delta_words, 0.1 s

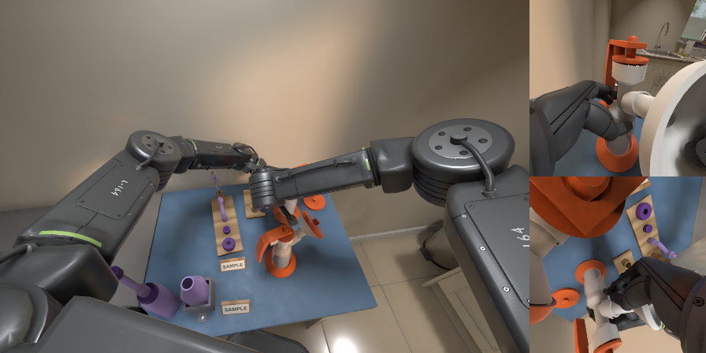R 46 510 354, 59 54 61, -68 73 1, 0, tips 11 34 102, 20 39 104, 5 41 106, -8 34 49, -18 34 46. L 77 557 407, 40 65 -64, -87 7 -48, 37, tips 17 -20 103, 23 -70 106, 5 -70 106, -8 -36 47, -18 -35 43. Base. Camera 660, 0 76 66, 100 0 0

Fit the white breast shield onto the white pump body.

R right 7 down 3 away 6 cw 1t500502500i499498500m500496498r500501501l500500500 L left 2 down 9 near 4 tipleft 1 close 15t502461480i494532492m499529490r500501500l500500500 B500500500
